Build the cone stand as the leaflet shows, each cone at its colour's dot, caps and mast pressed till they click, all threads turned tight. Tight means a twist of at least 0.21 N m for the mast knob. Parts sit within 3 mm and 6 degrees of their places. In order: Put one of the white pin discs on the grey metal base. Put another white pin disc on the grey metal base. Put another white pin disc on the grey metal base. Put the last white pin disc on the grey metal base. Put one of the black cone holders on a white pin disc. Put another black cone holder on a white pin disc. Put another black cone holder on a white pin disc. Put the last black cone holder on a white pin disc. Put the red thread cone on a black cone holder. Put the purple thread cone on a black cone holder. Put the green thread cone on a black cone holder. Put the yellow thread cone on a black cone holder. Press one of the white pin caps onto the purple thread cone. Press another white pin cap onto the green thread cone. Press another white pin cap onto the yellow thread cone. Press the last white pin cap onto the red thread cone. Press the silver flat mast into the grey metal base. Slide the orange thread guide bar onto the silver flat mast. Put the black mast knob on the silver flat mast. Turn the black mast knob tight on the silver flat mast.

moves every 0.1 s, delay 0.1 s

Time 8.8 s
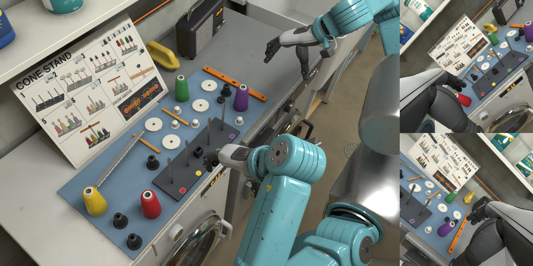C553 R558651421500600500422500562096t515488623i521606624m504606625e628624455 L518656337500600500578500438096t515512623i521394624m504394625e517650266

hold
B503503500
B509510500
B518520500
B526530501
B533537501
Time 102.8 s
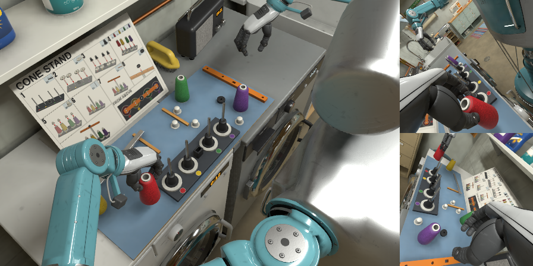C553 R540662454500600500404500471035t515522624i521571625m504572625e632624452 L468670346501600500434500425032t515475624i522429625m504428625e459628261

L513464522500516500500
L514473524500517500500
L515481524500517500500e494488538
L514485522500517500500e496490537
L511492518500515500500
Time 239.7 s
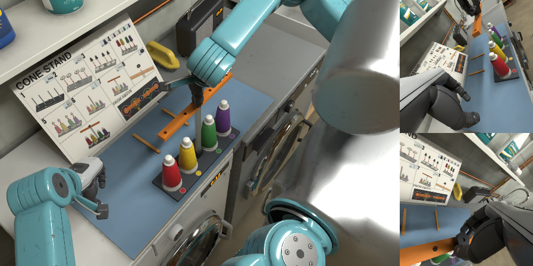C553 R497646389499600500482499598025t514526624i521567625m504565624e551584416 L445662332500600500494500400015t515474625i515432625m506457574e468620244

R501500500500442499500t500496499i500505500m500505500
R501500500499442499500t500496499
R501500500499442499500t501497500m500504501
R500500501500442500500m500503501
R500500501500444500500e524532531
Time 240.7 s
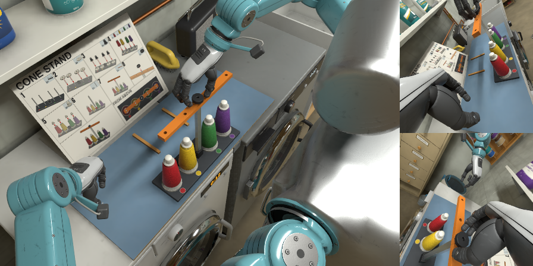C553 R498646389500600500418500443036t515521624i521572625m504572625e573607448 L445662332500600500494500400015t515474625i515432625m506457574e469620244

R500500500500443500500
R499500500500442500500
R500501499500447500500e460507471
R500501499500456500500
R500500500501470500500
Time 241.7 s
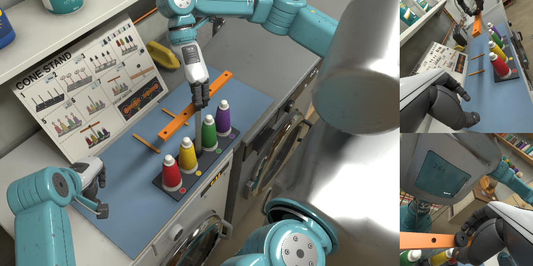C553 R498646389500600499529499404036t515521624i521572625m504572625e550617434 L445662332500600500494500400015t515474625i515432625m506457574e468620244

Rt501503500i500498500m500497500
R500500500500501500500t501509500i500492500m500492500
R500500500500504500500t501502500i500499500m500499500
R500500500500514500500t500506499i500497499m500499499
R500500500500526500500t500499500i501500500m500496500e519498518
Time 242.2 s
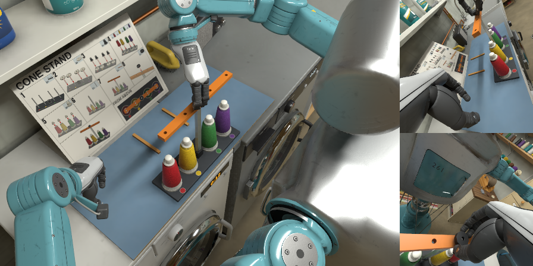C553 R498646388500600500524500403028t515526624i521568625m504568625e551617434 L445662332500600500494500400015t515474625i515432625m506457574e468620244

R500500501500540500500i500501500m500496500
R500500501500550500500m500496500
R501500500500555500500t500502500i500499500m501500500e539483524
R501500500500556501500t500507498i500495499m500499499
R500499499500553501500t501512498i500492499m500497499e530466508
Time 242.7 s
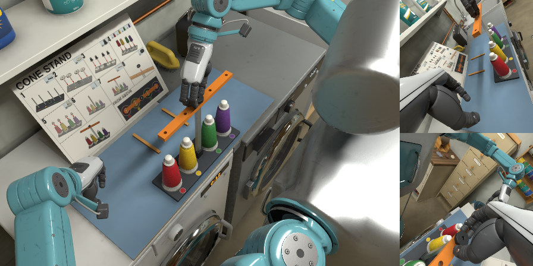C553 R498646389501600501447501415026t515526624i521568625m504565625e566613445 L445662333500600500494500400015t515474625i515432625m506457574e469620244

R500499499499550501500t501512497i499492498
R500499499499549501500t503512497m500497499e513461492
R500500499499549501500t503512497i499492498m500496499
R500499499500550500500
R499499500500553500500
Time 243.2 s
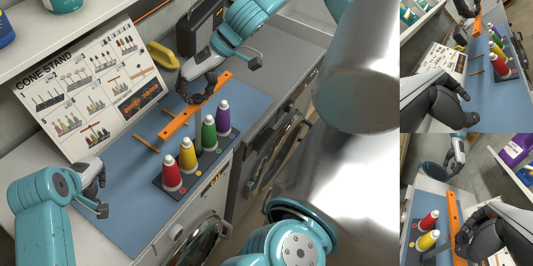C553 R498646389500600500401500489021t514529624i521566625m504563625e575595444 L445662332500600500494500400015t515474625i515432625m506457574e469620244

R499500500500556500500e475469463
R499499499500557500500
R499499500501557500500
R499500500501557500500e469486453
R499500500501557500500
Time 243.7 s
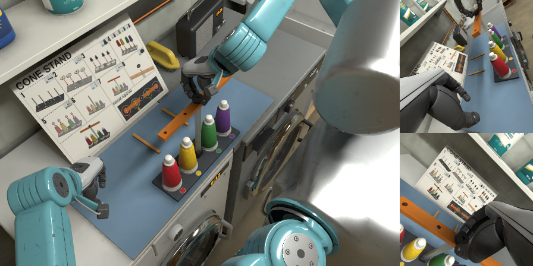C553 R498646389500600499436501577021t514528624i521566625m504563625e562582426 L445662332500600500494500400015t515474625i515432625m506457574e469620244

R499499500501557500500e469507464
R499499500500553500500e467524478
R499500500500544499500t504513497i500493498m501498499e472529488
R500500500500531499500
R500499500500516499500
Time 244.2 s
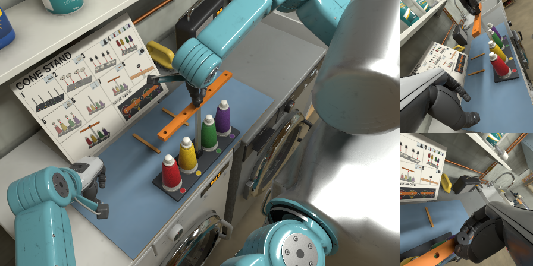C553 R498646389500600500520500598021t513528624i521565625m504563625e547587411 L445662332500600500494500400015t515474625i515432625m506457574e468620244

hold
hold
R499500500500491499500t504510497i499495498
R499500500500479499500t502504499i500498499m500499499
R499499501500463500500t500499500i501500500m500501500e516489517
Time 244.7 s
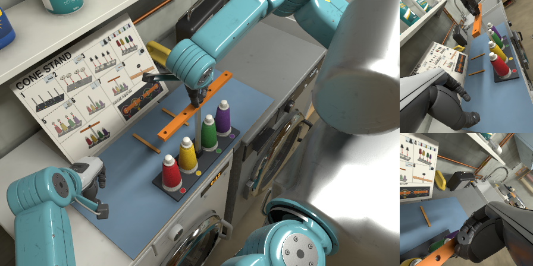C553 R498646388500600500520500598021t514529624i521566625m504563625e545588410 L445662332500600500494500400015t515474625i515432625m506457574e469620244

R499499501499451500500t499499500i500501500m500502500e525484524
R500500500499444499500t499499500i500502500m500502500
R501500500500442499500t499499500i500503500m500502500
R501500500500442499500t499496500i500505500m500506500
R501500500500442500500t501495500
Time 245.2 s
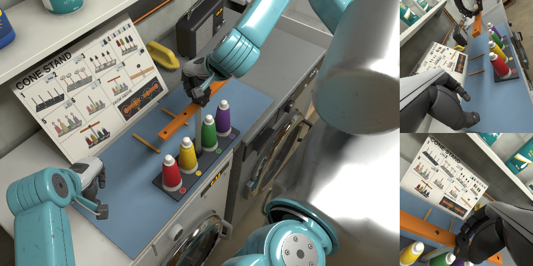C553 R498646389500600500435500576028t513525624i522569625m504566625e557585424 L445662332500600500494500400015t515474625i515432625m506457574e469620244

R500501500499442500500t501496500
R500500500499443499500t502499500m500502500
R500500501499445499500t501500500
R500500501499447500500e517529522
R500500501499448500500
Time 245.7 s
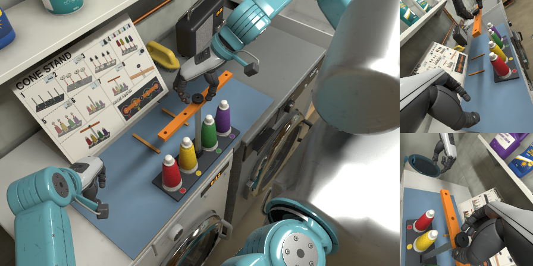C553 R498646388501600501401501485036t515521624i521572625m504572625e571598444 L445662332500600500494500400015t515474625i515432625m506457574e469620244

R500500501499449500500e496527507
R499500500499448500500
R499500500500446500500
R499501500500443500500e466522484
R500501500500442500500
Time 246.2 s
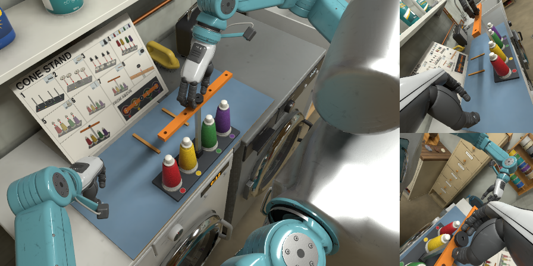C553 R498646389500600501454501411036t515521624i521572625m504572625e568613447 L445662332500600500494500400015t515474625i515432625m506457574e469620244

R500500499500447500500
R500500499500456500500e467501472
R500500500500470499500
R500500500501486499500
hold
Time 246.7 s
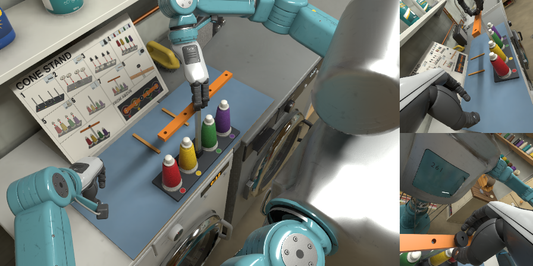C553 R498646388500600499528499404036t515521624i521572625m504572625e551617435 L445662332500600500494500400015t515474625i515432625m506457574e468620244

hold
hold
R500500500500501500500t500503500i500499500m500498500
R500500500500504500500t500509500i500493500m500493500
R501500501500514500500t500511500i500490500m500490500
R500500501500526500500t500502500i499500500m500501500
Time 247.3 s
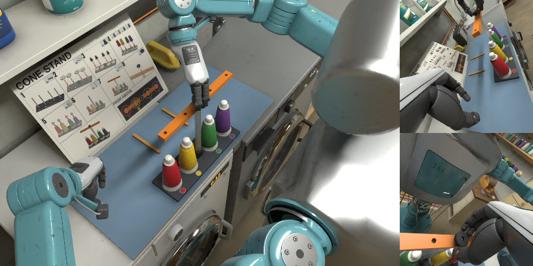C553 R498646388500600500527500404031t515524624i521570625m504570625e551617434 L445662332500600500494500400015t515474625i515432625m506457574e468620244

R500500500500540500500t501504499i499500500m500502500e529497525
R500501500501550500500t502509497i499497498m500501499
R501500500500555501500t502511497i500494499m500497499e539483524
R501499499499556501500
R501499499499553501500t503511498i500493499m500497500e531465508
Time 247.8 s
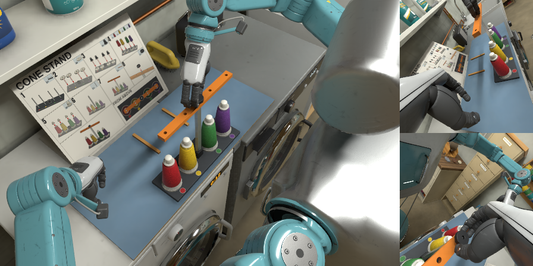C553 R498647389501600501456501410023t514529624i521568625m504567624e566613445 L445662333500600500494500400015t515474625i515432625m506457574e469620244

R500499498499550501500t503511497i500492498m500497500
R500499498500549500500
R500499498500549500500t503512497
R499499499500550501500
R499499499500553501500t504512497e483466470
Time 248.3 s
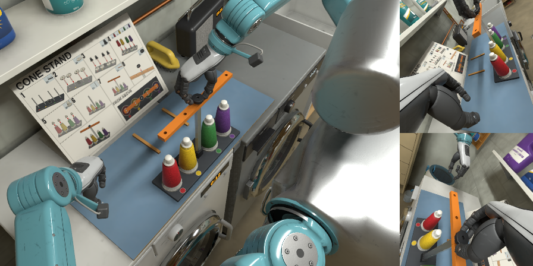C553 R498646389501600500402501481021t513529624i521567625m504564625e574596444 L445662333500600500494500400015t515474625i515432625m506457574e468620244

R499499499501555500500
R499499499501556500500e470471455
R498499499501557500500
R498499500501557500500
R498499500502557500500e469493454
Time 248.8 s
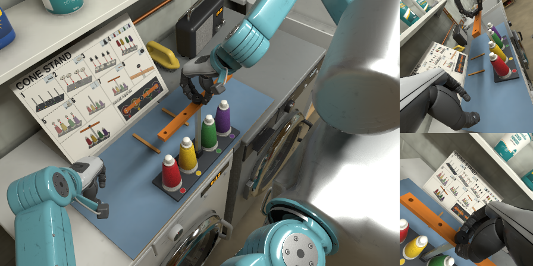C553 R498647389501600499429501570021t513529624i521566625m504564625e562581426 L445662332500600500494500400015t515474625i515432625m506457574e468620244

R498499500502557500500e469505462
R498499500501553500500e468523478
R499499500501544500500t506512497m500498499e472529488
R499499501501531499500
R499499501501515499500
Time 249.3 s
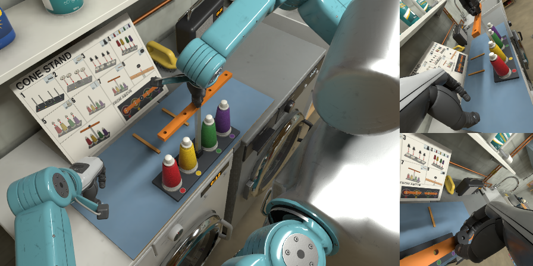C553 R498646388499600499515501599021t513529624i521566625m504564625e547587412 L445662332500600500494500400015t515474625i515432625m506457574e469620244

hold
R499499501
hold
Rt504510498i499494499
R499499501500492500500t501504500i500498500m500499500
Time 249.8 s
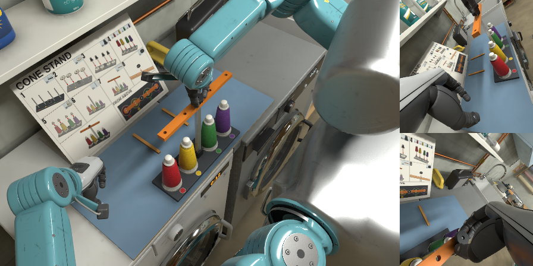C553 R498647388500600500528500596021t514529624i521567625m504564624e545589410 L445662332500600500494500400015t515474625i515432625m506457574e469620244

R499499502500482500500t500499500i500501500m500501500
R498499502500466500500t500499500e515489515
R499500501500452500500t500498500i500502500m500502500e524484522
R501500500500444500500i500503500m500503500
R501500500500442500500t500496499i500505500m500505500
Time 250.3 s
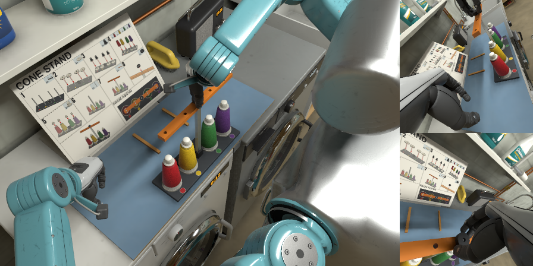C553 R498647389500600500473500596026t514526625i521568625m504566625e551585416 L445662332500600500494500400015t515474625i515432625m506457574e468620244

R500499501500442500500t500495499i500503500m500505500
R500499500500443500500
R501500500500443500500t501498500
R500500500500443500500m500501500
R500500501499445500500m500501501e524531530
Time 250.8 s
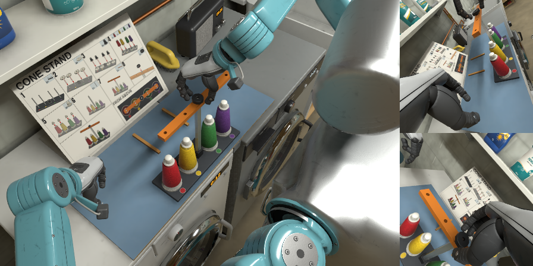C553 R498646388500600500403500526036t515521624i521572625m504571625e566592437 L445662332500600500494500400015t515474625i515432625m506457574e469620244

R499500501499447500500
R499500501499448500500
R499500501499449500500e497526508
R499501501500449500500
R499500500500446500500
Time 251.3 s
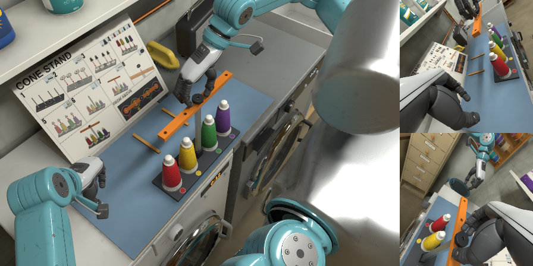C553 R498646389500600500422500437036t515521624i521572625m504572625e573607448 L445662332500600500494500400015t515474625i515432625m506457574e468620244

R500500500500443500500e467522485
R500500500500442500500
R500501499500446500500
R500501499500455500500e467502472
R500500500501468500500
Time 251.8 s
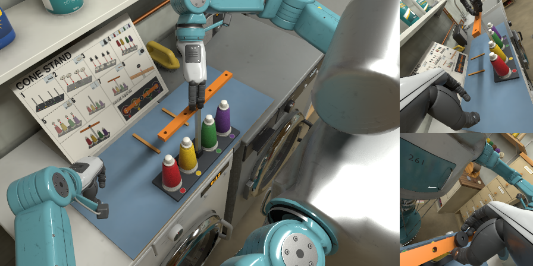C553 R498646388500600499508499400036t515521624i521572625m504572625e557617440 L445662332500600500494500400015t515474625i515432625m506457574e468620244

hold
R500501500501496499500
hold
hold
R500500500501501500500t500501500i500498500m500497500
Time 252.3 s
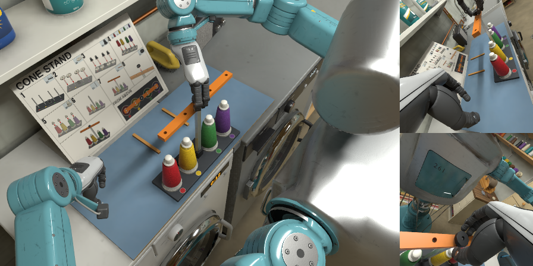C553 R498646389500600499529499404036t515521624i521572625m504572625e550617434 L445662333500600500494500400015t515474625i515432625m506457574e469620244

R500500500501504501500t500507500i500493500m500492500
R500500500500514500500t500508501i500492501
R500500500500526500500t500504500i500498500m500499500
R500500501500540500500t501506499i500497499m500500499e531495526
R500500501500550500500t501509497i499495497m500499498
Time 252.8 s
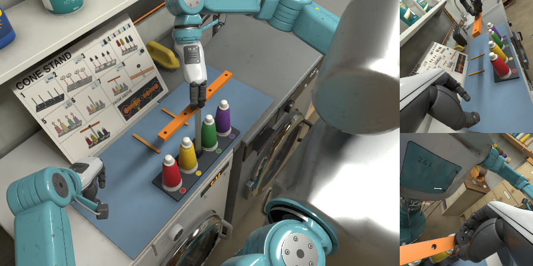C553 R498646389500600501502501400025t515526625i521567626m504566626e554617437 L445662332500600500494500400015t515474625i515432625m506457574e469620244

R501500500500555501500t501509497i499494498
R501499500500556501500
R500499499499553501500t502510498i500491498m500497500e530467508
R500499499499550501500
R500499499499549500500
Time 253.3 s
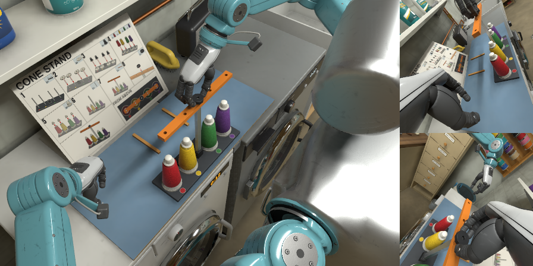C553 R498647389500600501419501441021t514528624i521566625m504564624e572607447 L445662333500600500494500400015t515474625i515432625m506457574e468620244

R500499499499549500500t503511497
R500499499499550500500m500497499e492465478
R499499499500553500500
R499499500500556500500
R499499500500557501500e470474457
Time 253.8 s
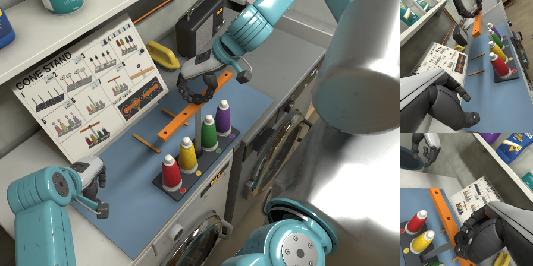C553 R498647389501600500404501527021t514528624i522565625m504563624e571589439 L445662333500600500494500400015t515474625i515432625m506457574e468620244

R499499500501557500500
R499499500501557500500t504512497i499492498
R499499500501557500500e469493454
R499499500501557500500e469505462
R499499499500553499500e467524477
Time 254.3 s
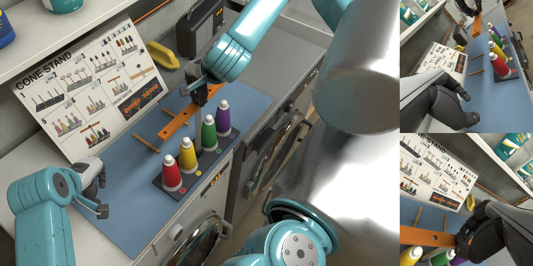C553 R498647389499600500472500596021t514528624i521565625m504563624e556580417 L445662332500600500494500400015t515474625i515432625m506457574e469620244

R499500500500544499500e472529488
R499500500500531499500
R500499499500516499500t505513497
hold
hold
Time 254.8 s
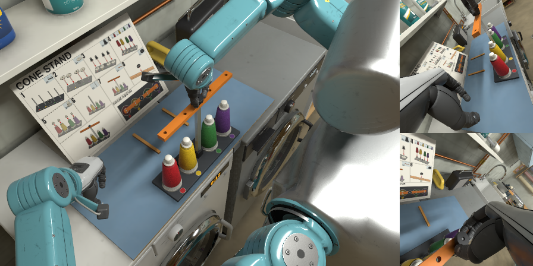C553 R498647388500600500528500596021t514528624i521565625m504563624e545589410 L445662332500600500494500400015t515474625i515432625m506457574e469620244

R499499500500491499500t504510498i500494498
R500499500500480499500t502504500i500498500m500499500
R499499500499464500500t499500500i500501500m500501500e516490517
R499500500499451500500t499499500m500502500e524486524
R500500500500444499500t499498500i500502500m500502500
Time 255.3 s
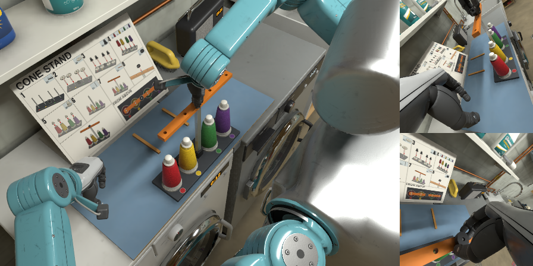C553 R498646389499600500491500600024t514527624i521567625m504564624e548587413 L445662332500600500494500400015t515474625i515432625m506457574e468620244

R501500500500442499500i500502500m500502500
R501500500499443499500t500496499i500505500m500506500
R500500500499443500500t501495499
R500500500500443500500t501497500
R501501501500443500500m501502501
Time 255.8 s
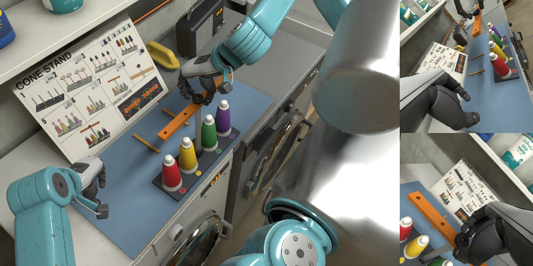C553 R498646388500600500410500543034t514522624i521571625m504570625e563589434 L445662332500600500494500400015t515474625i515432625m506457574e469620244

R500501501499445499500
R500500501499447499500e517529522
R499500500499449499500
R499500500499450500500e496527507
R499501501499449500500e486526500
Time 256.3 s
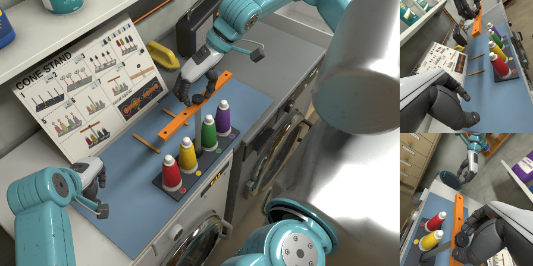C553 R498646388500600501413501450036t515521624i521572625m504572625e573604447 L445662332500600500494500400015t515474625i515432625m506457574e468620244

R500501501499446500500
R500500500500443500500
R500500499500442500500e459514475
R499500499500447500500
R500500499500456500500
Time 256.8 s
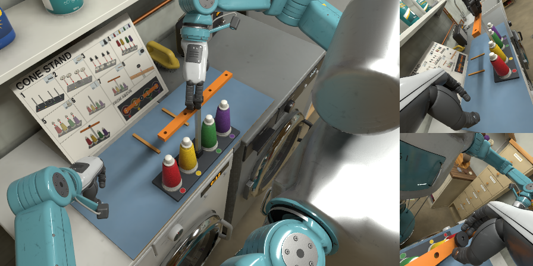C553 R498646389500600499493499400036t515521624i521572625m504572625e560616442 L445662332500600500494500400015t515474625i515432625m506457574e469620244

R501501500501470500500
R500501500502485500500
R500500500
R500500500501500499500
hold
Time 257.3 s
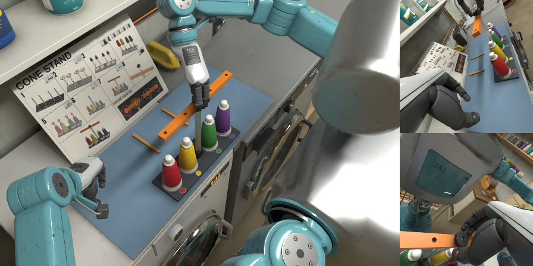C553 R498646388500600500529500404036t515521624i521572625m504572625e550617434 L445662332500600500494500400015t515474625i515432625m506457574e468620244

R500500500
Rt500503500i500497500m500497500
R500500500500501500500t500509500i500492500m500491500
R500500500500504500500t500502500i500499500m500499500
R500500500500514500500t501506499i500496499m500498499e512497511
R500500500500527501500t500499500i500499500m500496500
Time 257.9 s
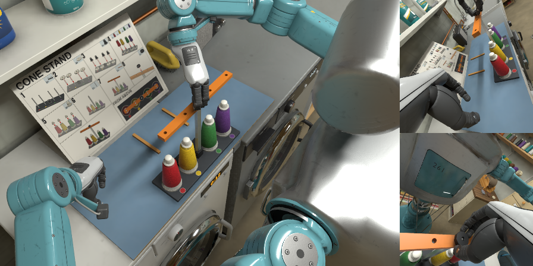C553 R498646388501600500527500404026t515526624i521567626m505566626e551617434 L445662332500600500494500400015t515474625i515432625m506457574e469620244

R501500501500541501500t501504500i500497500m500497500
R501500501500551500500t501508498i500495499m500497499e538491528
R500500500500556500500t502513497i499492498m500497498
R500500500499557500500t502512497
R500499499499554501500t502512497i499491498m500496499e529466507
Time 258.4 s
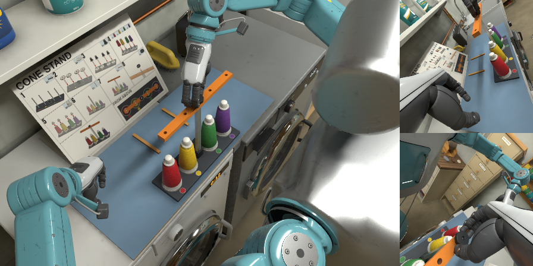C553 R498647389501600501454501411022t514528624i521566625m504565625e566613445 L445662333500600500494500400015t515474625i515432625m506457574e469620244

R500499499499551501500
R500499499500550501500
R500500499499550500500e500464484
R500500500499548500500
R499499500500542500500
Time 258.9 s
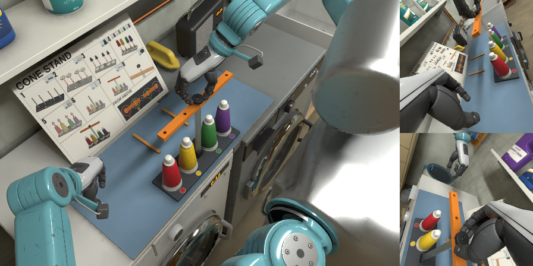C553 R498647389500600500401500483022t514528624i521565625m504564625e574595444 L445662332500600500494500400015t515474625i515432625m506457574e469620244

R499499500501531500500
R499499500500516500500
R500499500500505500500
hold
hold
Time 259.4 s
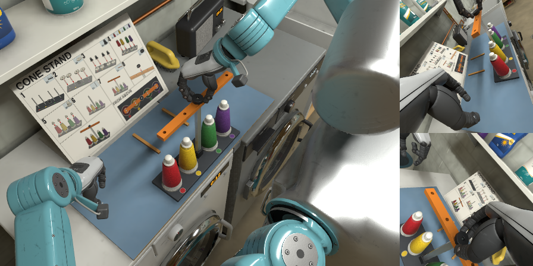C553 R498647389500600500404500528022t514528624i521565625m504564625e570588437 L445662332500600500494500400015t515474625i515432625m506457574e468620244

hold
hold
R499500500500492500500t501507499i500496499m500498500
R499500500500481500500t500501500i500499500m500499500
R500500500500467500500t500499500i500501500m500501500e514516518
R500500500500456500500t500499500i500502500m500502500
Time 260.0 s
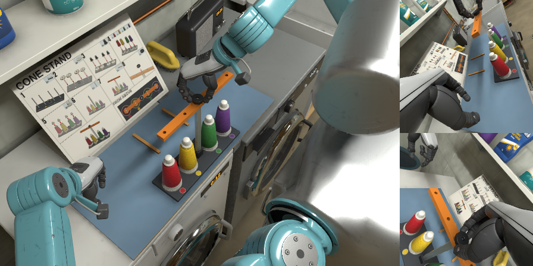C553 R498647389500600500401500515023t515527624i521566625m504563625e571590439 L445662332500600500494500400015t515474625i515432625m506457574e469620244

R500500500500450500500t500498500i500502500m500503500
R500500500500450500500t500497500i500503500m500503500e496541515
R500500500500449500500t500495500i500505500m500507500
R499501501500449500500i500504500
R499500500500455500500t500498500
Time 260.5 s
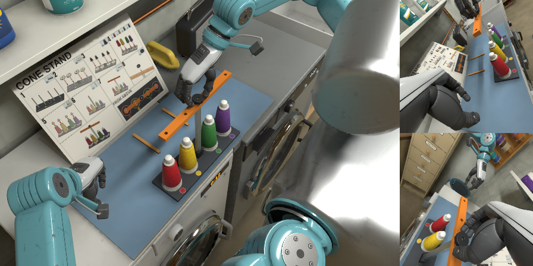C553 R498646389500600500423501436031t514523625i521570626m504568625e572607447 L445662332500600500494500400015t515474625i515432625m506457574e468620244

R500500499500464500500
R501500499500478500500t501500500
hold
hold
hold
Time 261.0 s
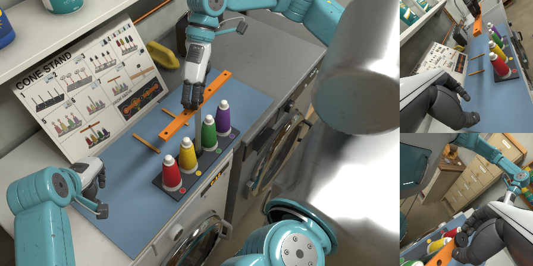C553 R498646388500600500466500406036t515521624i521572626m504572625e564615445 L445662332500600500494500400015t515474625i515432625m506457574e468620244

hold
Rt500506500i500494500m500495500
Rt500511500i500489500m500489500
Rt500506499i500495499m500498499
Rt501515496i500491497m500496498
Rt502524491i499486494m500495497
